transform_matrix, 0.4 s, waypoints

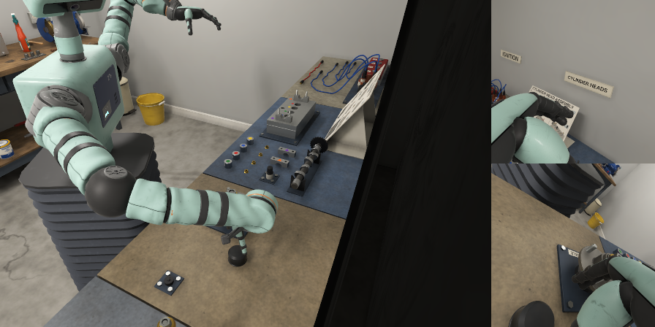R 460 -351 85, 1 0 -100, -37 93 0, 81, tips 13 -10 103, 18 87 105, 3 89 105. L 378 157 499, 44 -73 -52, -89 -45 -11, 81, tips 13 10 103, 18 -89 104, 3 -89 105. Base. Camera 458 -918 727, 4 82 -58, 100 -5 0
right matrix: -0.931 -0.366 0.006 0.460 -0.366 0.931 0.001 -0.351 -0.006 -0.001 -1.000 0.085; gripper: 0.081; thumb: 0.013 -0.010 0.103; index: 0.018 0.087 0.105; middle: 0.003 0.089 0.105
left matrix: 0.150 -0.885 0.440 0.378 -0.508 -0.451 -0.734 0.157 0.848 -0.113 -0.517 0.499; gripper: 0.081; thumb: 0.013 0.010 0.103; index: 0.018 -0.089 0.104; middle: 0.003 -0.089 0.105
base: 0.000 0.000 0.000

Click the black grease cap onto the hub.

right matrix: -0.933 -0.359 0.004 0.459 -0.359 0.933 0.004 -0.352 -0.005 0.003 -1.000 0.082; thumb: 0.013 -0.011 0.103; index: 0.018 0.089 0.104
left matrix: 0.150 -0.885 0.440 0.377 -0.507 -0.451 -0.734 0.157 0.849 -0.113 -0.517 0.499
